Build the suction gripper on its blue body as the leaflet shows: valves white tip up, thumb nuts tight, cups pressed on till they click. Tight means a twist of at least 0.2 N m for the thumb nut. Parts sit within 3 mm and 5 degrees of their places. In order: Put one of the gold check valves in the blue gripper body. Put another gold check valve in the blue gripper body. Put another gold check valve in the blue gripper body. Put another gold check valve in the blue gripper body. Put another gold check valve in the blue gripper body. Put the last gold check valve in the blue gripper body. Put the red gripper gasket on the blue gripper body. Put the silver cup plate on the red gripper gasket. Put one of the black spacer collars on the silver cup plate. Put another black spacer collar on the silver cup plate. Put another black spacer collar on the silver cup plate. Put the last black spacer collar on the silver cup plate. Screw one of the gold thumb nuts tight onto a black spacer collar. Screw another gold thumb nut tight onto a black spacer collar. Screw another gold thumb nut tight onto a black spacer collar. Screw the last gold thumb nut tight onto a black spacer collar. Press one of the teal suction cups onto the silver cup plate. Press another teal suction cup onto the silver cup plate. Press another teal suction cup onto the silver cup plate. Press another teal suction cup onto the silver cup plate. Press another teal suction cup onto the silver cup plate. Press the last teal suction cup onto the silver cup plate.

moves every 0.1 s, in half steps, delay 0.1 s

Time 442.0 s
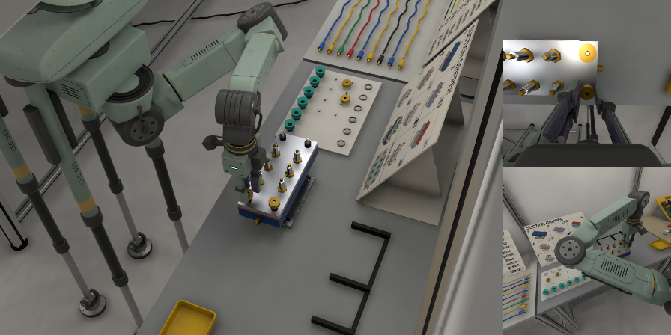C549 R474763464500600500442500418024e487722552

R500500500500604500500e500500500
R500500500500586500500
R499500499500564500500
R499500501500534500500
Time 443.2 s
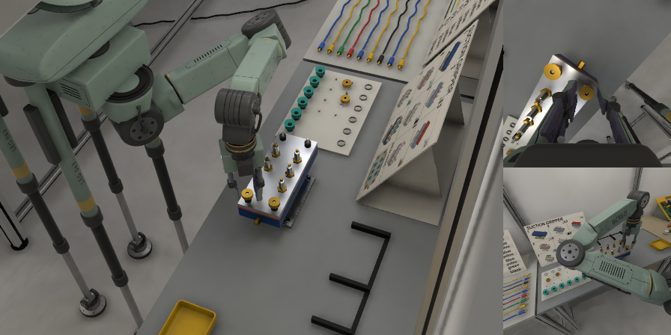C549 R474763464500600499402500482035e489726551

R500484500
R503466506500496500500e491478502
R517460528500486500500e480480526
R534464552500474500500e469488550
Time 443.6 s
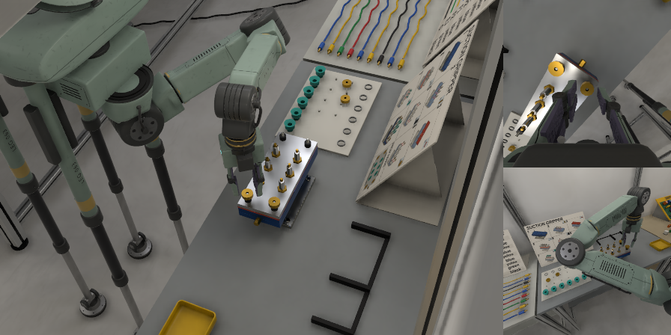C549 R476757466500600499402500478035e487723553

R549480574500462500500e454494574
R556494585500454500500e432480586
R561500593501450501500e427482586
R562500595501448501500e436496572
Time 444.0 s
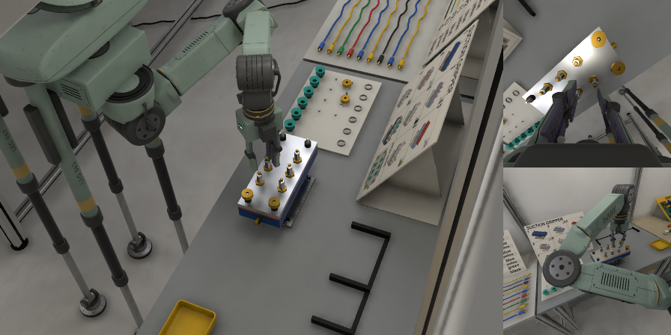C549 R487755484499600499415499448035e474720570

R561502593501448499500e444506560
R560504592501450499500e447508551
R560508592501450499500e440490544
R561516590501450499500e436474537
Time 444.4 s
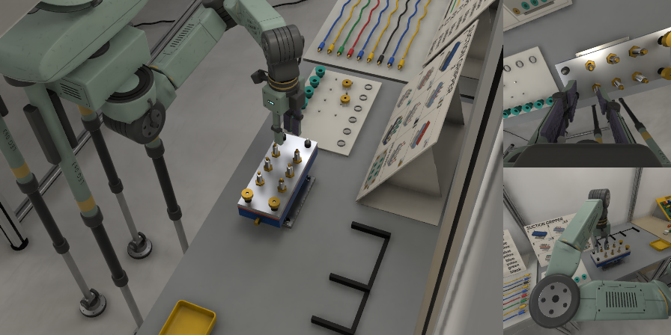C549 R501756504499600499440499420035e462721582

R560522592501448499500e446486530
R558526590501450499500e463504525
R560532589500450500500e474512521
R559534585500450500500
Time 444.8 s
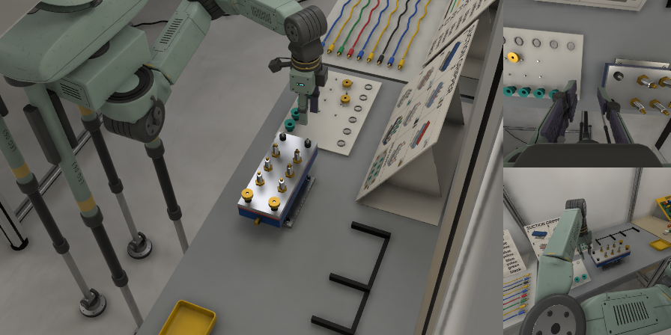C549 R514761524499600499475499403035e453721588

R557536586501450499500
R557536586501450499500
R557536586501450499500
R557534583501450499500
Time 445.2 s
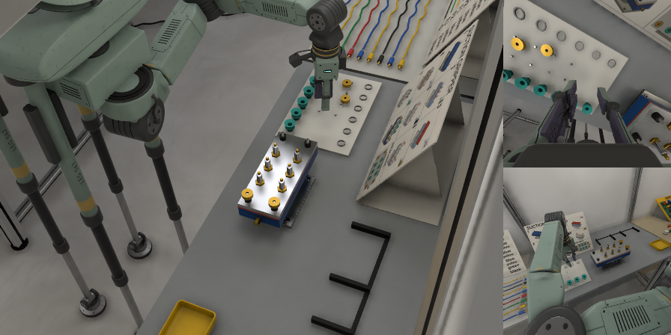C549 R526769543499600499512499401035e451724590

R553532579501454499500
R547530569501462499500
R539528554501472499500
R529524538501484499500
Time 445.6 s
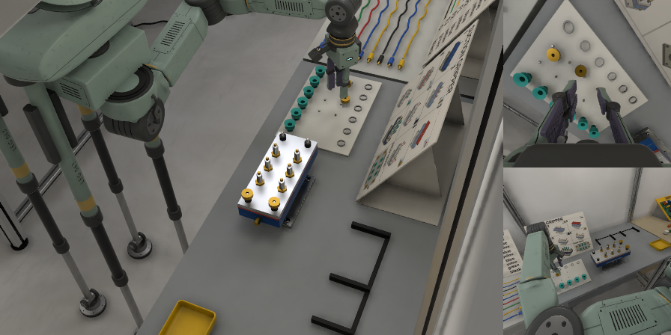C549 R536775558499600499540499408035e452727590

R517522522
R507518507501498499500
R503512500
R503504500
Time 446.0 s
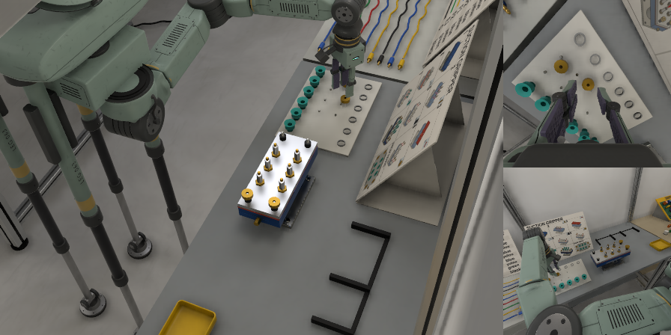C549 R538779561500600499543500410035e453729590

hold
R500500500
hold
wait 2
R503510497
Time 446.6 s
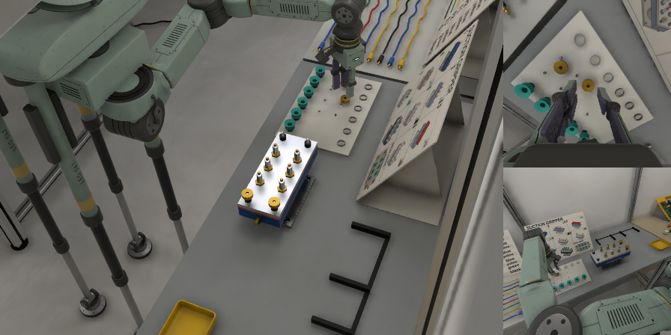C549 R538779561500600500543500410035e453729590

R504522496
R503528497
R500528500
R500524500
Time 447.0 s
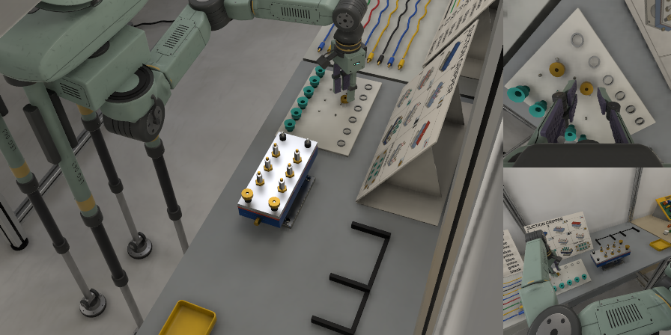C549 R539784561500600500543500410035e454732591

R500518500
hold
hold
hold
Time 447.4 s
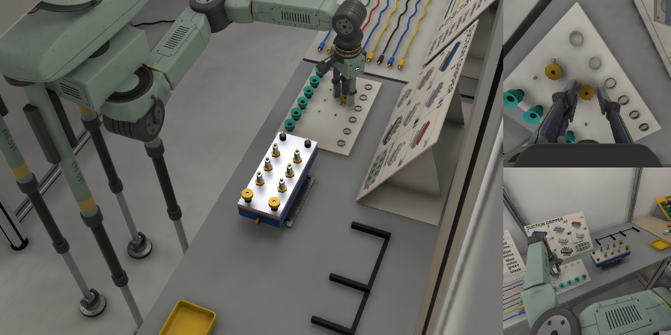C549 R539787561500600500543500410035e454733591

R499502499500500500474
hold
hold
hold
hold
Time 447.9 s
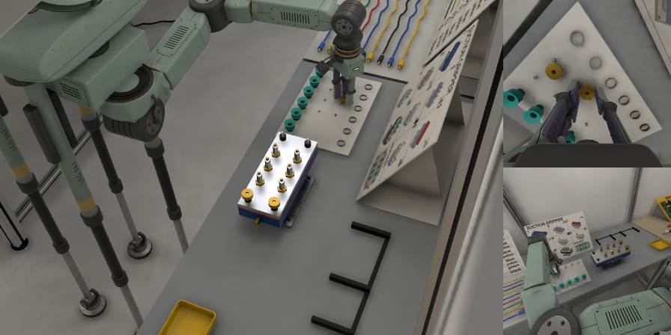C549 R539787561500600500543500410024e454733591

hold
hold
hold
R500502500
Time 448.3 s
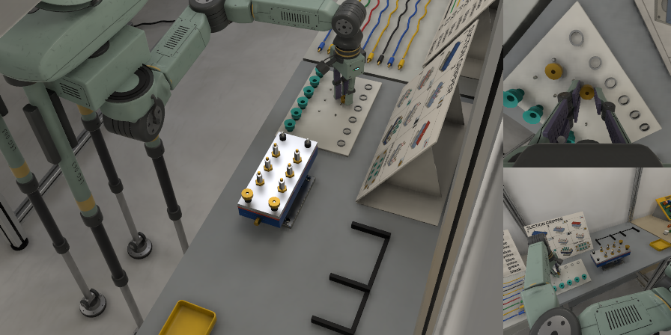C549 R539787561500600500543500410023e454733591

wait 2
R500486500
R500468500
R497450494500490500500
R493446487500474500500
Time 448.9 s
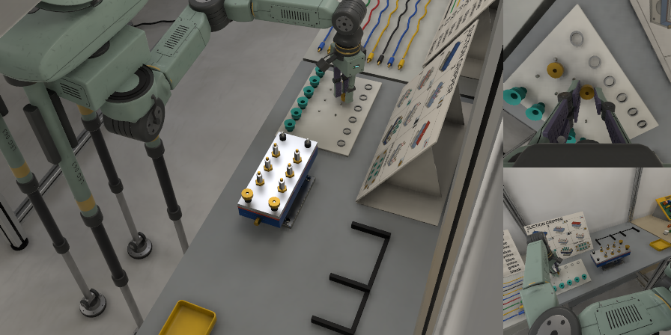C549 R539782561500600500544500410023e454730590

R488456475500448500500
R485472465500426503500
R480482461500416503500e496464490
R480484461500414500500e489460491
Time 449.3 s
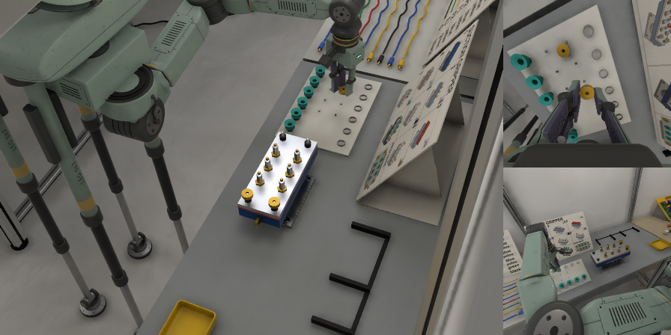C549 R536774554499600500578500438023e453722588

R479482462500414500500
R480480461499414501500
R480482461500412500500e499486496
R480484461500412500500e500494497
